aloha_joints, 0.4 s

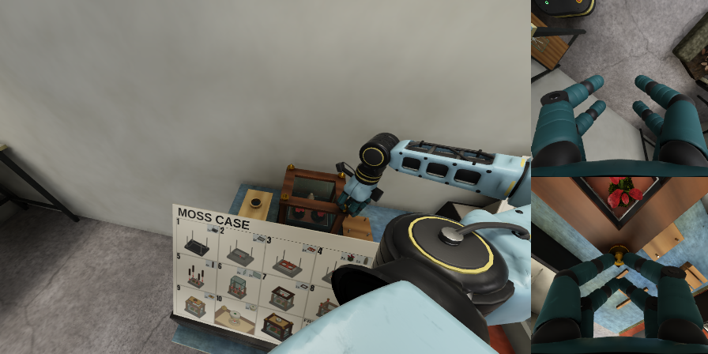R joints 79 124 -95 128 86 -75 99, 236 -483 209, 1 0 -100, -9 -100 0, 8, tips 18 -13 129, 19 12 129, -19 4 131, -19 -6 130. L joints 124 76 -123 103 -82 88 109, 441 395 298, 1 0 -100, 10 100 0, 36, tips 19 26 131, 19 -26 131, -19 -26 131, -19 26 131. Torso joints 794. Base. Head -39 44. Camera 112 -48 699, 56 -45 -69, -62 -78 0
[2.168, 1.320, -2.144, 1.798, -1.434, 1.543, 1.908, 0.32, 0.019, 0.026, 0.131, 0.019, -0.026, 0.131, -0.019, -0.026, 0.131, -0.019, 0.026, 0.131, 1.383, 2.169, -1.650, 2.241, 1.506, -1.317, 1.735, 0.08, 0.018, -0.013, 0.129, 0.019, 0.012, 0.129, -0.019, 0.004, 0.131, -0.019, -0.006, 0.130, 0.794, 0.000, 0.000, 0.000, -0.675, 0.769]

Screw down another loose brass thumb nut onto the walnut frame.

[2.167, 1.310, -2.143, 1.794, -1.430, 1.543, 1.913, 0.32, 0.019, 0.026, 0.131, 0.019, -0.026, 0.131, -0.019, -0.026, 0.131, -0.019, 0.025, 0.131, 1.372, 2.141, -1.677, 2.224, 1.493, -1.290, 1.876, 0.00, 0.018, 0.009, 0.117, 0.019, -0.021, 0.109, -0.019, -0.030, 0.103, -0.019, 0.027, 0.105, 0.793, 0.000, 0.000, 0.000, -0.674, 0.769]
